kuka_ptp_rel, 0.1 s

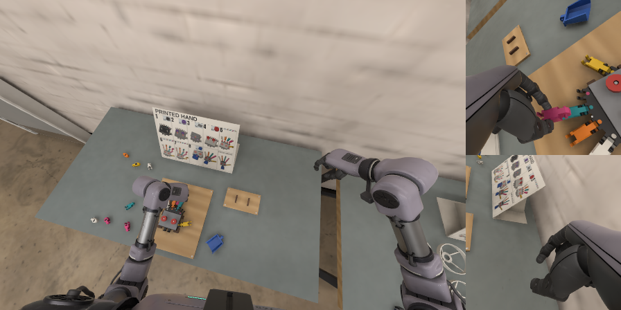R joints 3 51 135 66 -83 -6, 420 -302 299, 0 0 -100, 71 70 0, 13, tips 15 27 124, 22 66 125, 5 44 74, -11 40 66, -27 38 59. L joints -16 13 124 35 -100 -79, 295 270 72, 8 25 -97, 0 97 25, 4, tips 14 -33 124, 22 -60 125, 5 -44 63, -12 -43 56, -28 -40 51. Torso joints 604. Base. Camera 218 6 843, 39 4 -92, 11 -99 0

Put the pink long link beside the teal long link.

R: PTP_REL {A1 0.01, A2 -0.19, A3 0.04, A4 -0.11, A5 -0.13, A6 0.00}
R: GRIP(13.6)
L: PTP_REL {A1 -0.79, A2 -3.22, A3 -0.23, A4 -3.90, A5 -1.69, A6 -7.30}
L: GRIP(0.0)
